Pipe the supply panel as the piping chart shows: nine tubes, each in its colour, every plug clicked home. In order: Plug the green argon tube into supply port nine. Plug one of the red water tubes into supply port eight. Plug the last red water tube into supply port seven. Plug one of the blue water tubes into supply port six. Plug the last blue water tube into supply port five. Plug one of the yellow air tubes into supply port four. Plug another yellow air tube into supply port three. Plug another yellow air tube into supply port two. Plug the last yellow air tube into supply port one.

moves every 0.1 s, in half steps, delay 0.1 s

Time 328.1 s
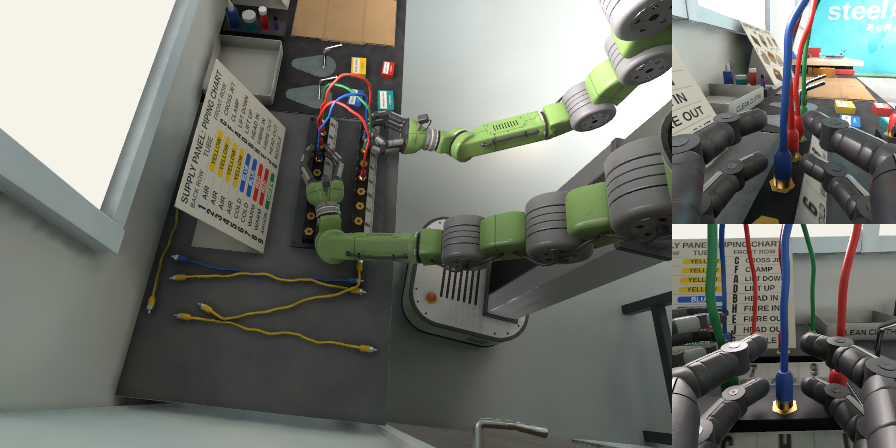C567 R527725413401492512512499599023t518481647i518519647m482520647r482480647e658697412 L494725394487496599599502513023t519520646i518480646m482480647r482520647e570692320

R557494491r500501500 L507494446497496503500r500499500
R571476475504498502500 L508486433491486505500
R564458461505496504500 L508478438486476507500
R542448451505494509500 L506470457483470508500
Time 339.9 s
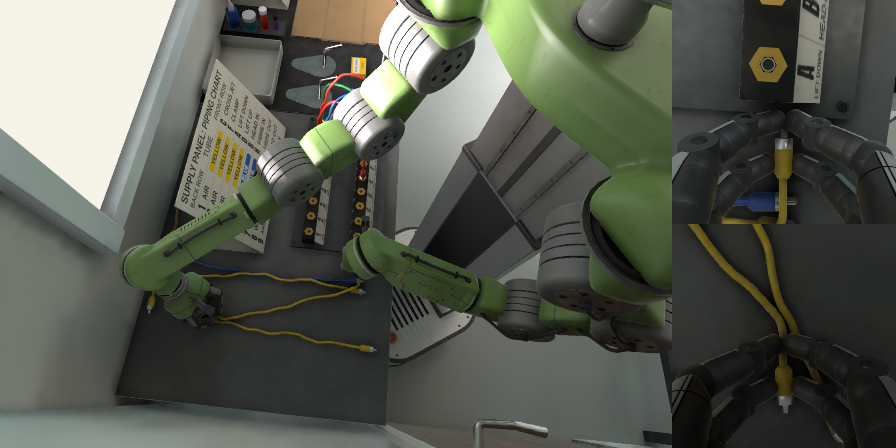C567 R431739295522597487448500414000t518493645i518507646m482512647r482488647e481662343 L519739326501597526600500494000t519507645i518493645m482487646r482513646e591685285

R505498502i500498499 L503498501t500476485i500533477m500537477r500463477
R505490502t500502500 L503488501t500483490i500524484m500528484r500472484
R504476503 L502474499t500490494i500515491m500519491r500481491
R501462502i500497499 L502462499t500498498i500505497m500510496r500491496
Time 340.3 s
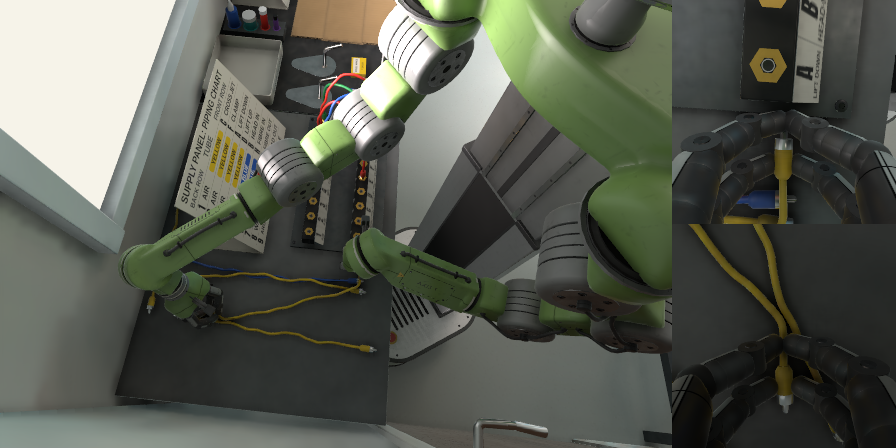C567 R431738295522597487448500414000t518493646i518507645m482513647r482488647e482662343 L519738326502597526600500494000t519506644i518496644m482489645r482511645e591684285

R503456501 L503458501t500503501i500497501m500502500r500498500
R503458501t500502499 L502458504t500503500m500503499
R503474501t500503499 L503474501
Lt500494497i500508496m500512495r500488495
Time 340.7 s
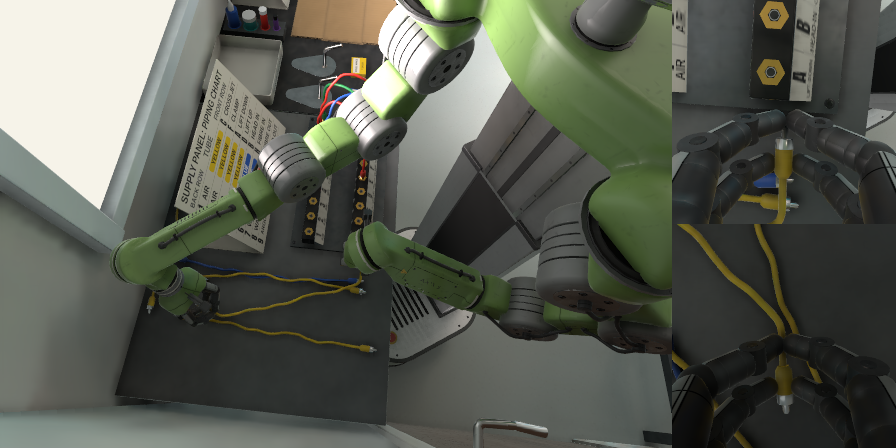C567 R431730295522597487448500414000t518494646i518507646m482513647r482488647e483659343 L519730326501597526600500494000t519509645i518493645m482487646r482513646e591681285

Lt500481490i500526484m500530483r500470483
L501500502t500471481i500538469m500543468r500456468
Lt500477485i500532476m500538475r500462475
R504498503t500502499 Lt500484490i500524484m500530483r500470483
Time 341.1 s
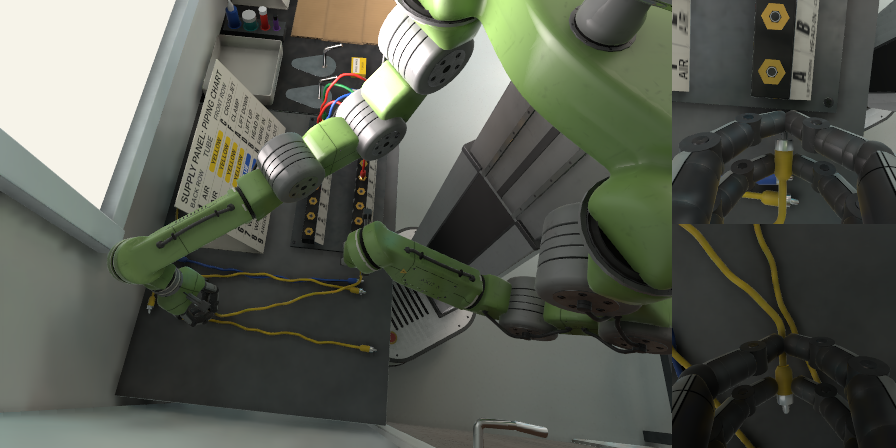C567 R431730295522597487448500414000t518494646i518507646m482513647r482488647e482658343 L519729326502597526600500494000t519505643i518496643m482489645r482511645e590681285

L504500503t500491495i500515492m500521490r500479490
Lt500498498i500506497m500512495r500488495
Lt500505502i500495502m500502500r500498500
Lt500504501
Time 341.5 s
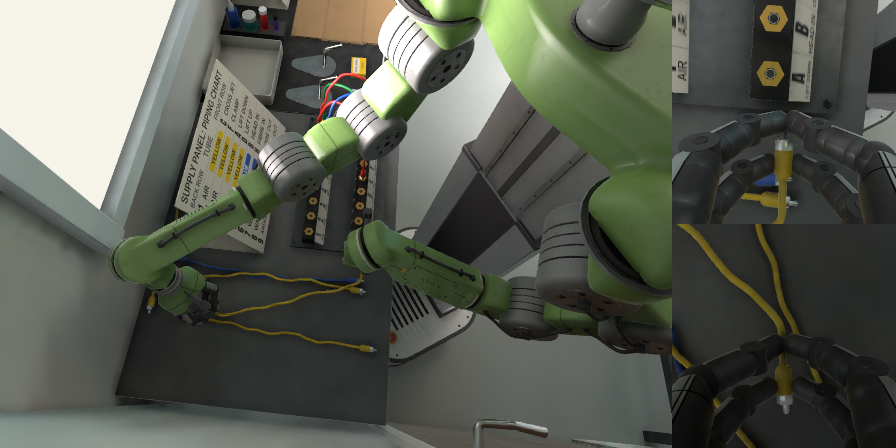C567 R431730295522597487448500414000t518494646i518507646m482513647r482488647e483658344 L520730326502597526600500494000t519507643i518495643m482488646r482512646e590681285

Lm500503499r500497499
Lt500495498i500507497m500512495r500488495
Lt500481490i500526484m500530483r500470483
Lt500470481i500539469m500543468r500457468
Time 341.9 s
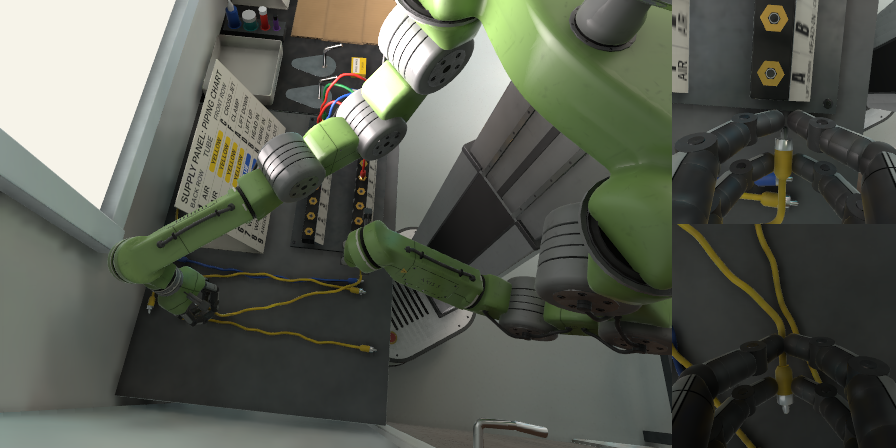C567 R431730295522597487448500414000t518494646i518507646m482513647r482488647e482658344 L519730326502597526600500494000t519508644i518494644m482488646r482512646e590681285

Lt500474483i500535472m500542470r500459470
Lt499481488i500527481m500534479r500466479
Lt499488492i500519488m500526486r500474486
Lt500495496i500510494m500517492r500483492
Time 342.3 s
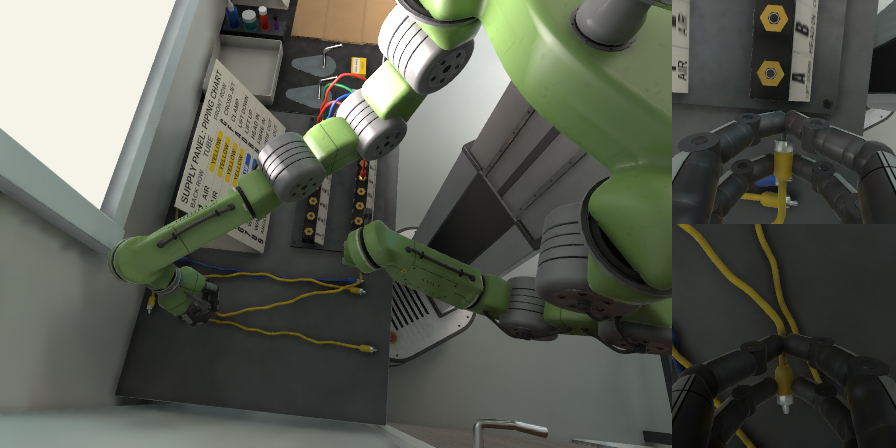C567 R431730295522597487448500414000t518494646i518507646m482513647r482488647e482658344 L519730326502597526600500494000t518505643i518496643m482489645r482510645e590681285

Lt500502500i500501500m500508497r500492497
Lt500506502i500494503m500502500r500498500
hold
Lt500503501r500497499
Lt500488494i500516491m500521490r500479490
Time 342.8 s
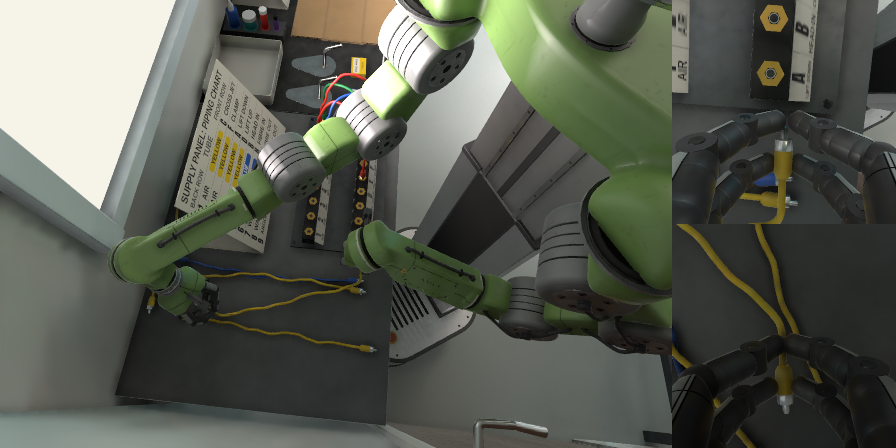C567 R431730295522597487448500414000t518494646i518507646m482513647r482488647e482658344 L519730326502597526600500494003t518511644i518492645m482487646r482512646e591681285

Lt500474485i500534476m500538476r500463476
Lt500470480i500540467m500545466r500456466
Lt500478486i500530477m500538474r500463474
Lt500485491i500523485m500522486r500478486
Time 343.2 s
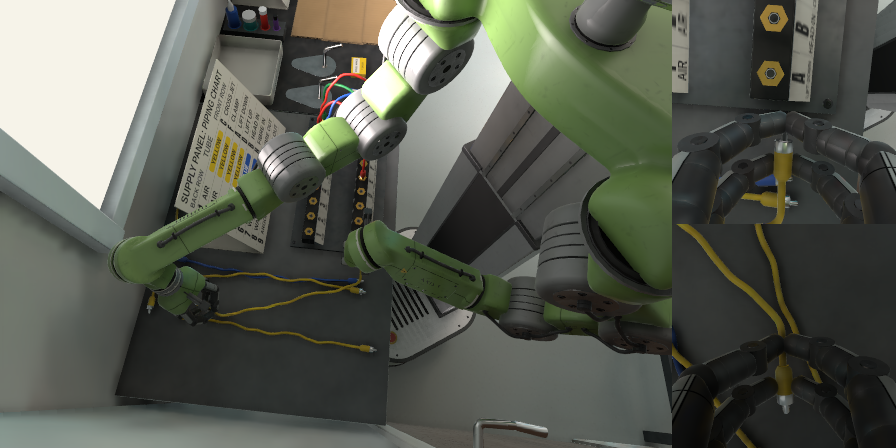C567 R431730295522597487448500414000t518494646i518507646m482513647r482488647e482658344 L519730326502597526600500494000t518505642i518496642m482496643r482504643e591681285

Lt500492495i500514492m500513492r500487492
Lt500514504i500488505m500493504r500507504
Lt500511504i500491505m500495504r500505504
Lt500510503
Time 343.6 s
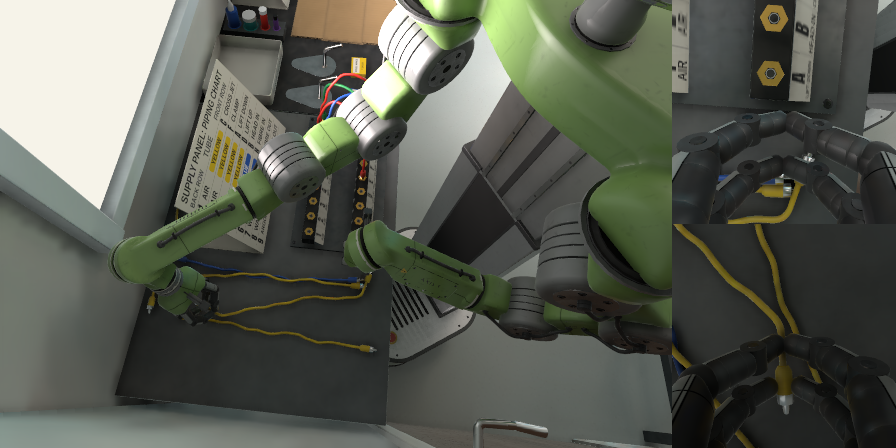C567 R431730295522597487448500414000t518494646i518507646m482513647r482488647e482658344 L519730326502597526600500494000t518508643i518495643m482494643r482506643e590681285

Lt500505501i500497502m500500501r500500501
Lt500501500i500501500m500503500r500497500
Lt500501501i500503500m500504500
Lt500504501i500504500m500504500r500496500
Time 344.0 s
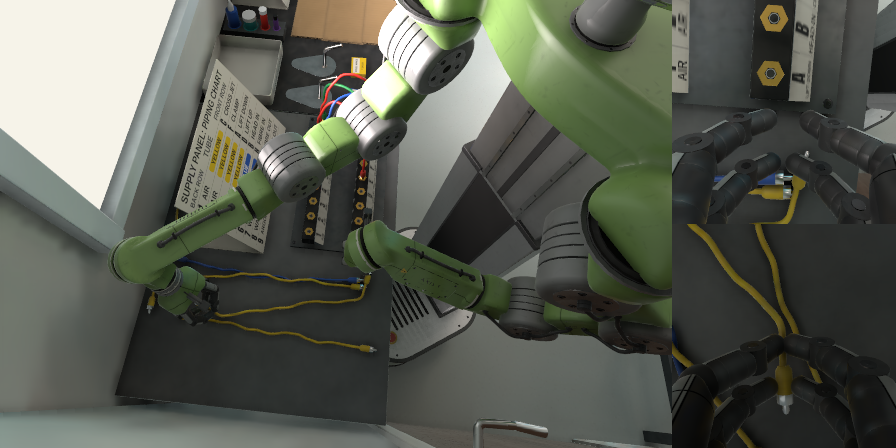C567 R431730295522597487448500414000t518494646i518507646m482513647r482488647e482658344 L519730326502597526600500494015t518518646i518487647m482491647r482509646e590681285

Li500504500
Lt500503500i500505500
Lt500487495i500517490m500518490r500483490
Lt500473487i500533476m500535475r500466476
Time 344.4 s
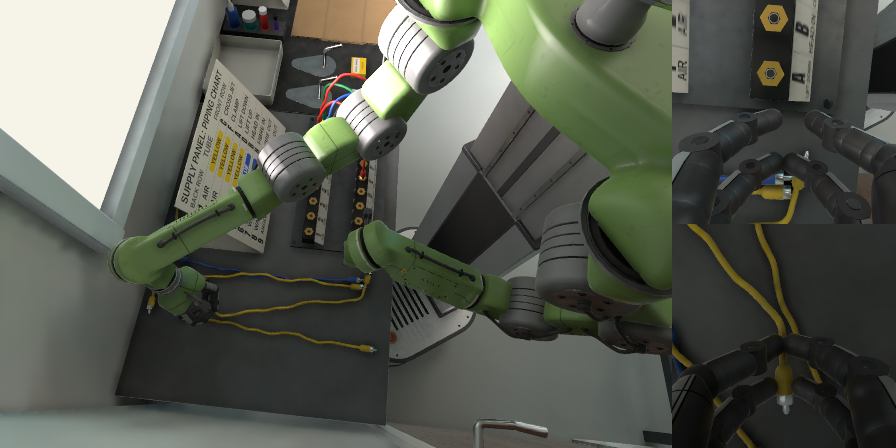C567 R431730295522597487448500414000t518494646i518507646m482513647r482488647e482658344 L519730326502597526600500494014t518522647i518492647m482493647r482507647e591681285

Lt500466480i500540464m500544461r500456462
Lt500475486i500529476m500541466r500460467
Lt500482491i500521485m500533476r500468476
Lt500489495i500513492m500525484r500476484
Lt500496498i500504498m500516491r500485491
Lt500503500i500495502m500506496r500495496
Lt500508502i500490504m500499499r500501499
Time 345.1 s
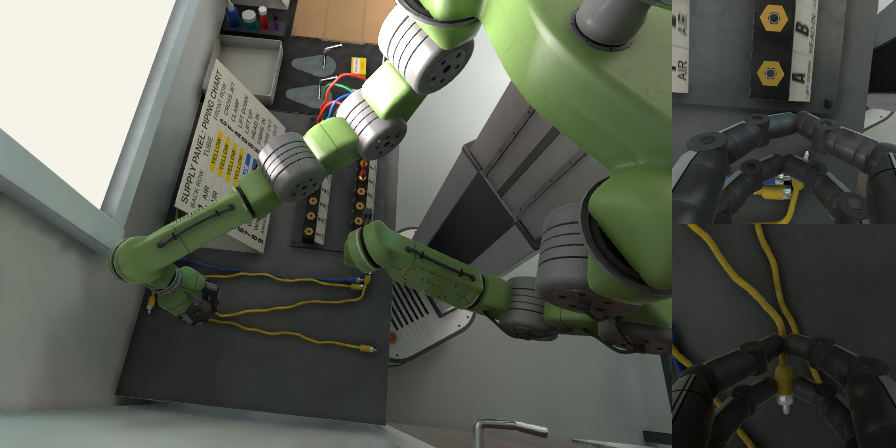C567 R431730295522597487448500414000t518494646i518507646m482513647r482488647e482658344 L519730326502597526600500494000t518513643i518502641m482495645r482505645e591681285

hold
Lt500496498i500505497m500511493r500489493
Lt500478489i500527482m500529479r500471480
Lt500468482i500539468m500539465r500461466
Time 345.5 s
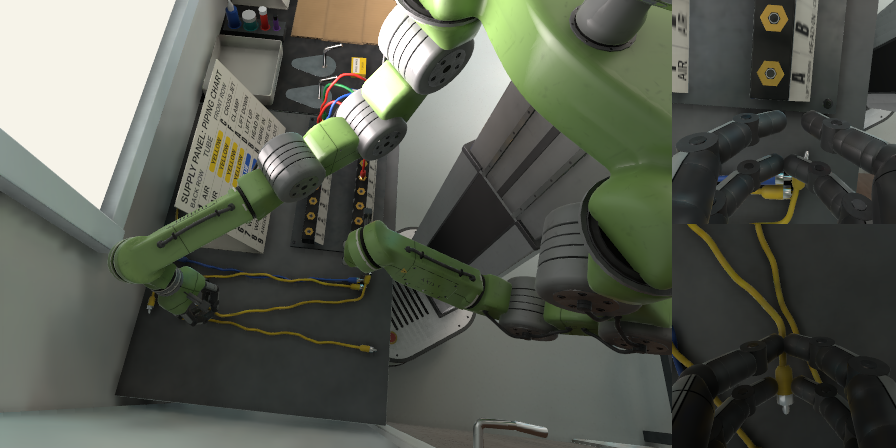C567 R431730295522597487448500414000t518494646i518507646m482513647r482488647e482658344 L519730326502597526600500494007t518518645i518495644m482494644r482507644e591681285

Lt500476486i500530475m500537468r500463469
Lt500483490i500522483m500529477r500471478
Lt500489494i500514491m500521486r500479486
Lt500496498i500506497m500513493r500487493
Lt500503501i500497502m500504498r500496499
Lt500509503i500488506m500496503r500505503
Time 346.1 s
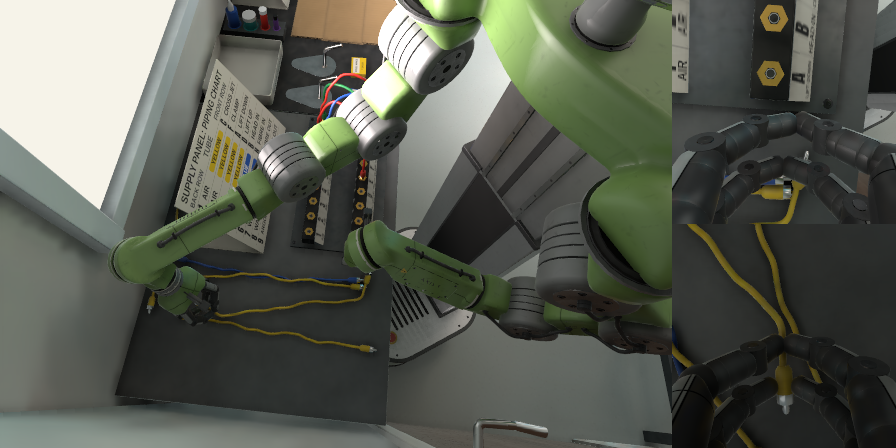C567 R431730295522597487448500414000t518494646i518507646m482513647r482488647e482658344 L519730326502597526600500494000t518513642i518502640m482495642r482505642e591681285

Li500489505m500496502r500504502
Lt500496498i500504497m500509495r500492495
Lt500479490i500527482m500528481r500472481
Lt500468481i500540467m500539466r500461467
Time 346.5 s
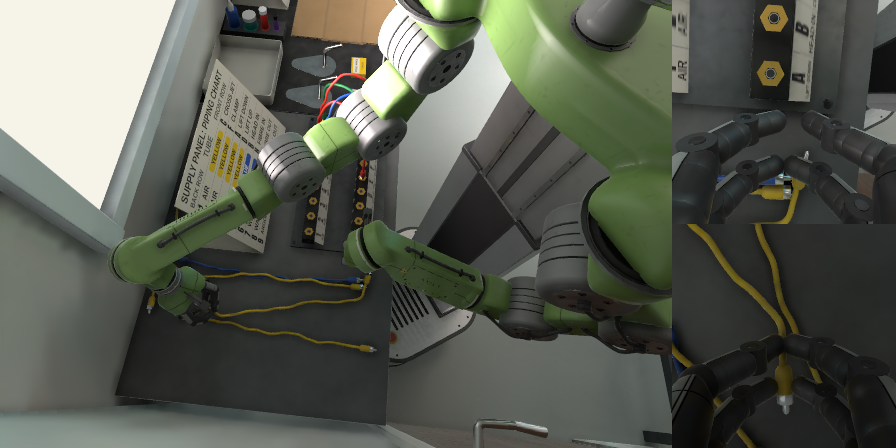C567 R431730295522597487448500414000t518494646i518507646m482513647r482488647e482658344 L519730326502597526600500494003t518516643i518497642m482494643r482506642e591681285

Lt500476486i500530475m500535470r500465471
Lt500483491i500521484m500528479r500472480
Lt500490495i500513491m500520487r500480487
Lt500496498i500505497m500512494r500488494
L503498501500502500500t500503501i500496502m500504499r500496499
R499500503499496503500 L504498494500512500500t500510503i500488506m500496503r500505503
R498502505499490507500 L505500487497522499500r500504503
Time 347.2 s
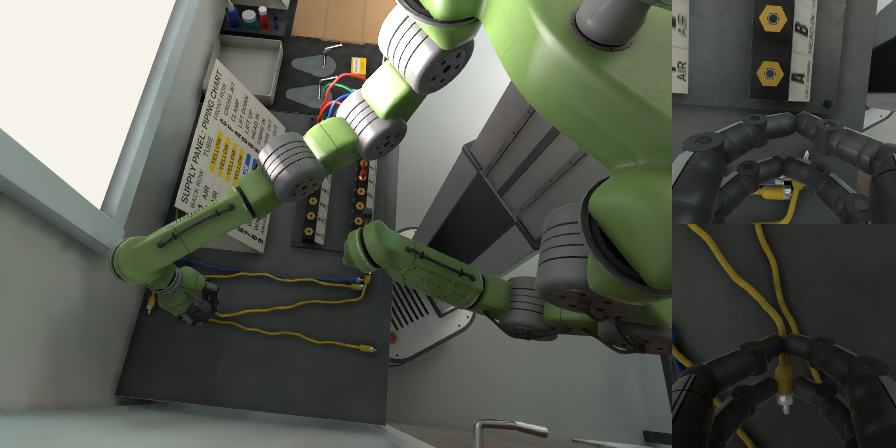C567 R431730295522597487449500414000t518494646i518507646m482513647r482488647e482658344 L520729326502597526600500492000t518514643i518500640m482494642r482506642e590681285

R497504508497486508500 L508500480497530499500t500501501i500498501m500503499r500497499
R497504508499482507500 L511498477497536499500t500482493i500522487m500524486r500476486
R495500509501482506500 L511496472496540500500t500469484i500538470m500538470r500462470
R492498506501482506500 L513494472496540500500t500472483i500535471m500538467r500462468
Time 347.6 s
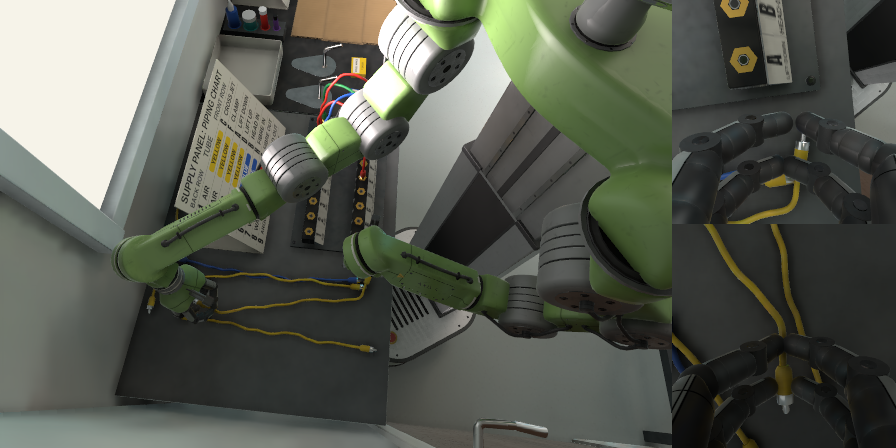C567 R430731297518598489459497409000t518494646i518507646m482513647r482488647e484660344 L521729321508597523595499470000t518512642i518501640m482495643r482505642e590680286

R492498506502484504500 L515494471497538499500t500481489i500524482m500532475r500469476
R494496505503484501500 L515494471497538499500t500487494i500516490m500524484r500476485
R494496505503484501500 L516498473498540501500t500494497i500508496m500515491r500485491
R494496505503486501500 L514500473498540501500t500501500i500499501m500506497r500494497
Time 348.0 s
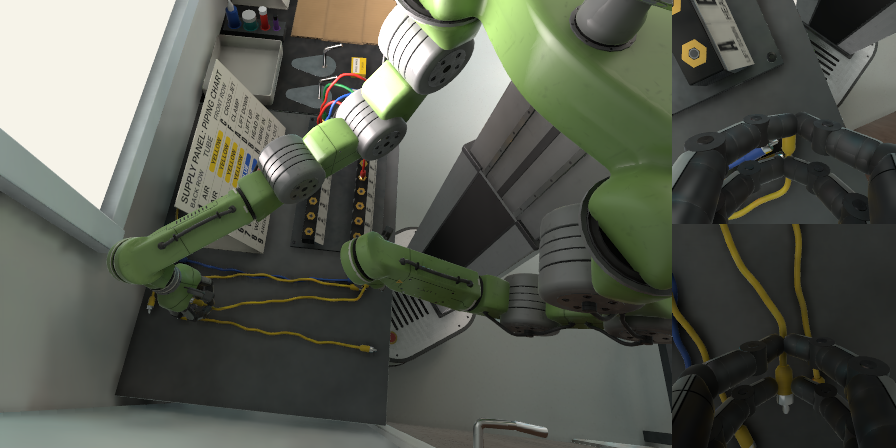C567 R428730298518598492470498405000t518494646i518507646m482513647r482488647e482660343 L524728315514597518583499444000t518512642i518502639m482495642r482505642e590679286

R495498504503486501500 L511502472497538499500t500508503i500490505m500498502r500503502
R498500505501486502500 L509504473497538499500t500508503i500488506m500496503r500504503e496506502
R498504505501488502500e500504500 L511506472500538500500t500501501i500497502m500503499r500497499e499510503
R498504505501488502500e497500499 L511506472500538500500t500483492i500520487m500523485r500477486e501508502
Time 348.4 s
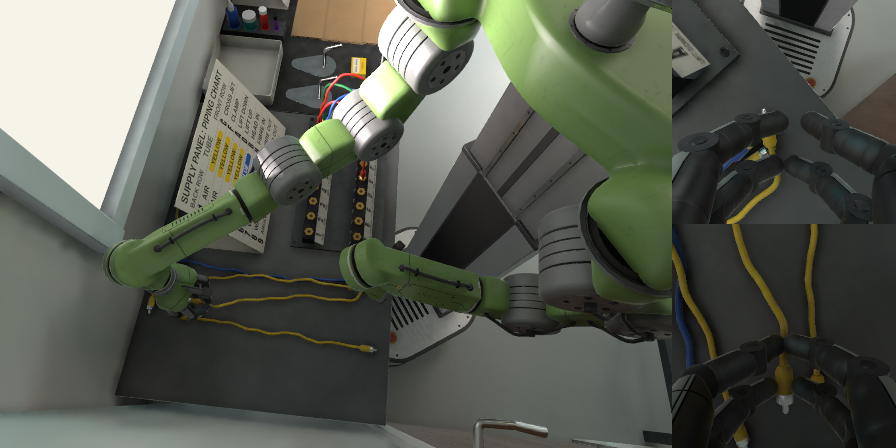C567 R427731299518598495480499402000t518494646i518507646m482513647r482488647e481659342 L527729309518597513564498423010t518520645i518493644m482492644r482508644e590679287

R497500504501488502500 L511502472500540500500t500470483i500537470m500538469r500462470
R498502505501490502500 L513502472500540500500t500473484i500534471m500538468r500462468
R498502505501490502500 L513502472500538500500t500481489i500525481m500531476r500469476e507492501
R500500504501490502500e500508500 L511502472500538500500t500488494i500517490m500524484r500476485e507488501
